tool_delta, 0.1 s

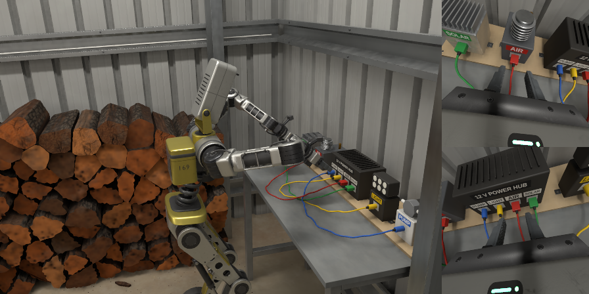R 439 729 1641, 74 65 17, 22 0 -98, 42. L 375 730 1930, 74 65 17, 22 0 -98, 42. Base. Camera 882, -2 35 94, 100 5 0

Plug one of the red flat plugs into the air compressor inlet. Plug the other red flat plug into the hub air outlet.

R499500477500500500500 L499500477500500500500 B500500500
